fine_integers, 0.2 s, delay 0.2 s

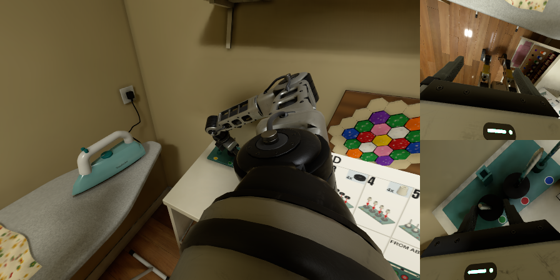R 213 -654 62, -29 -46 -84, -85 53 0, 56. L 340 148 309, 0 0 -100, 0 -100 0, 110. Base. Head -66 35. Camera 76 -80 537, 33 -74 -58, -91 -41 0
21308,-65363,6220,12625,-22842,3720,5599,33950,14822,30897,-31416,2,1,11000,0,0,0,-11483,6193

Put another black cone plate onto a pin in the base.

21294,-65368,5012,12641,-22857,3726,4600,33950,14827,30892,-31411,3,9,11000,-10,7,1,-11463,6189
